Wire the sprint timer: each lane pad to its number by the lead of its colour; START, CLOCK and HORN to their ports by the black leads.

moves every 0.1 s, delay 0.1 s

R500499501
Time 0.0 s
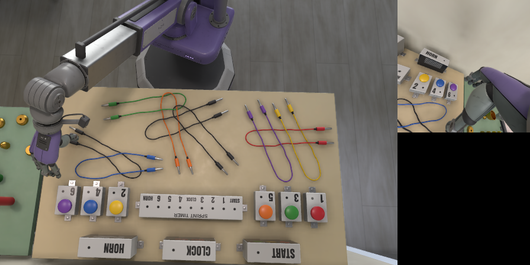C577 R406711279500600500463500407093t515490622i521603619m504605623r487605619l472601598e421675325

R500497501
R500493501e500493501
R500487501e500488500
R500480501e500481500
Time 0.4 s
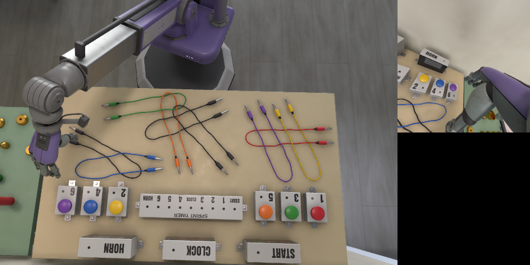C577 R406710279500600500463500407093t515490622i521603619m504605623r487605619l472601598e421674325

R500475501e500476500
R499470501e499471500
R499471501e499472500
R500472501e500473500
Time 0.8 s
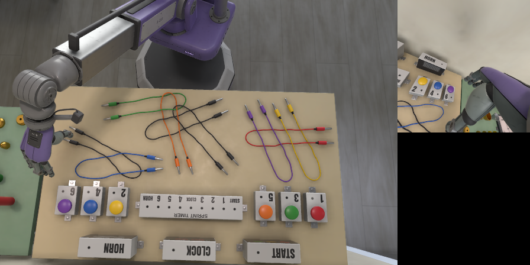C577 R406699279500600500463500407093t515490622i521603619m504605623r487605619l472601598e421665325

R500475501e500476500
R500476502e500477501
R499477502e500478501
R500481501e500481500
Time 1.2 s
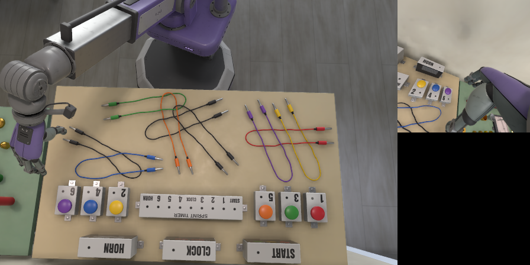C577 R406690279500600500463500407093t515490622i521603619m504605623r487605619l472601598e421655325

R500479501e500480500
R500477501e500478500
R499476501e499477500
R499478501e499478499
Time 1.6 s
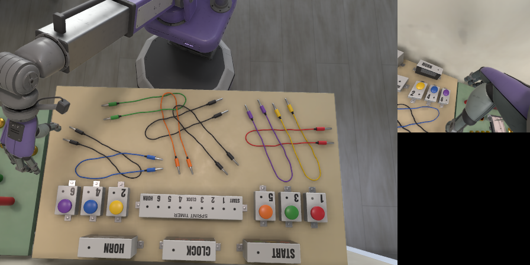C577 R406681279500600500463500407093t515490622i521603619m504605623r487605619l472601598e421646325

R500477501e500478500
R500476501e500477500
R500476501e500477500
R500479501e500479500
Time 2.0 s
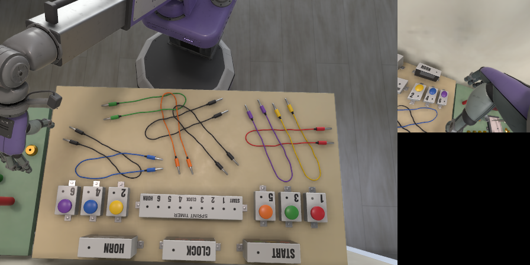C577 R406672279500600500463500407093t515490622i521603619m504605623r487605619l472601598e421637325

R500484502e501484501
R500491502
hold
hold
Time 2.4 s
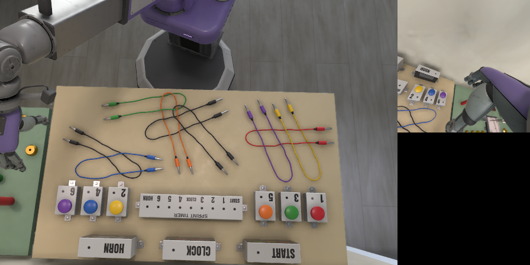C577 R406667279500600500463500407093t515490622i521603619m504605623r487605619l472601598e421631325

hold
R499498501
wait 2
Ri499500500m500494501r500499500
Ri497500500m500474499r500482503l500494503
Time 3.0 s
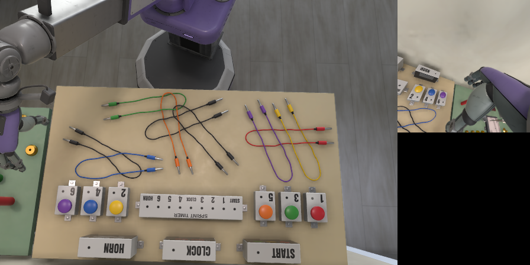C577 R406667279500600500463500407093t515490622i521603619m504605623r487605619l472601598e421631325

Ri495500500m501447484r501452496l501474507
Rm502443468r502438475l507445495
Ri497500500m502461467r503449462l509442475
Rr503473464l507460467
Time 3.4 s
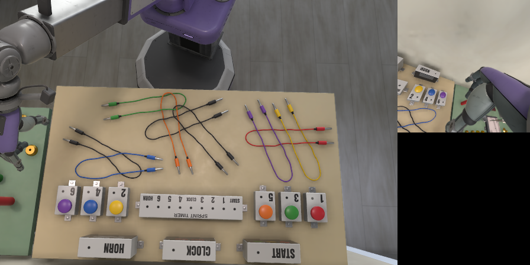C577 R406667279500600500463500407070t515490622i516603619m505546602r489548608l476559602e421631325

R500499501m501495491r501492484l503486478
Rr501498495l503496490
R500499501500500501500t500502500i500499501m500499498r500499495l502499495
R499499503501499505500t500505500i500496501
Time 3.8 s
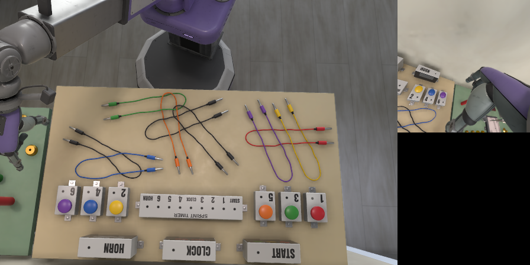C577 R406667279500600500463500407065t515490622i515603619m506537588r491532582l481533573e421631325

R497499505503499509500t500508500i500493502
R492499511505499514500t500510500i500491503
R485499517507498518500t500510499i500493502
R476500526508498521500t500511493i500493499
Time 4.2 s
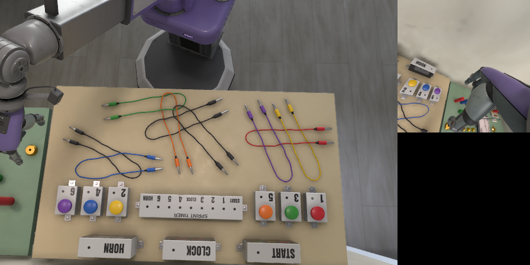C577 R404667282486599505464499407051t515500622i515595621m506536587r491531579l482532570e424631325

R470502532508498523500t500511487i500491492
R466509537508498524500t500509487i500490487
R467520536509497523500t501509490i501490485
R474539528507498519500t501509494i501490491
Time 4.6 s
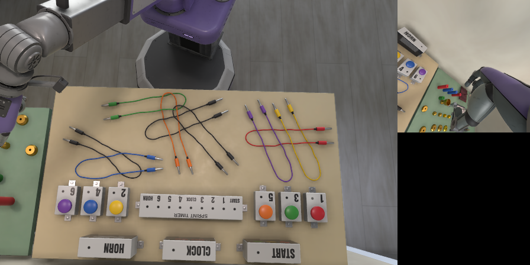C577 R391669294456589514467499405031t516514609i515583612m506536587r491531578l482532570e427636332

R483556519505499515500t501510496i501490496
R490566511504499510500t501510498i501490499
R494567507503499508500t501504499i501494499
R496568505502499506500t501503499i501494499
